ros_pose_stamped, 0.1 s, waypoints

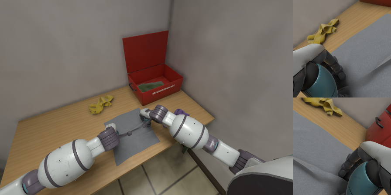R 572 -107 821, 2 0 -100, 95 32 2, 41, tips 21 26 153, 30 87 155, 6 87 155. L 498 115 821, 1 0 -100, -97 -26 -1, 37, tips 21 -29 153, 30 -87 154, 6 -86 155. Base. Head -12 45. Camera 114 -17 1546, 69 -15 -71, -21 -98 0
right_pose: {position: {x: 0.5717, y: -0.1074, z: 0.8208}, orientation: {x: 0.582, y: 0.813, z: 0.005, w: 0.009}}
right_gripper: {position: 0.0406}
right_thumb: {thumb_x: 0.0214, thumb_y: 0.0258, thumb_z: 0.1530}
right_index: {index_x: 0.0298, index_y: 0.0871, index_z: 0.1547}
right_middle: {middle_x: 0.0059, middle_y: 0.0865, middle_z: 0.1547}
left_pose: {position: {x: 0.4979, y: 0.1150, z: 0.8209}, orientation: {x: -0.794, y: 0.608, z: -0.002, w: 0.005}}
left_gripper: {position: 0.0372}
left_thumb: {thumb_x: 0.0214, thumb_y: -0.0288, thumb_z: 0.1534}
left_index: {index_x: 0.0297, index_y: -0.0867, index_z: 0.1544}
left_middle: {middle_x: 0.0058, middle_y: -0.0861, middle_z: 0.1546}
base: {forward: 0.0000, left: 0.0000, turn_left: 0.000}
head: {pan: -0.211, tilt: 0.786}

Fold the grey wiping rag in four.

right_pose: {position: {x: 0.5721, y: -0.1074, z: 0.8168}, orientation: {x: 0.583, y: 0.812, z: 0.009, w: 0.011}}
right_gripper: {position: 0.0352}
right_thumb: {thumb_x: 0.0215, thumb_y: 0.0281, thumb_z: 0.1529}
right_index: {index_x: 0.0298, index_y: 0.0840, index_z: 0.1547}
right_middle: {middle_x: 0.0059, middle_y: 0.0835, middle_z: 0.1547}
left_pose: {position: {x: 0.4983, y: 0.1153, z: 0.8174}, orientation: {x: -0.794, y: 0.608, z: -0.005, w: 0.010}}
left_gripper: {position: 0.0319}
left_thumb: {thumb_x: 0.0215, thumb_y: -0.0324, thumb_z: 0.1533}
left_index: {index_x: 0.0297, index_y: -0.0844, index_z: 0.1544}
left_middle: {middle_x: 0.0058, middle_y: -0.0831, middle_z: 0.1546}
base: {forward: 0.0003, left: 0.0000, turn_left: 0.000}
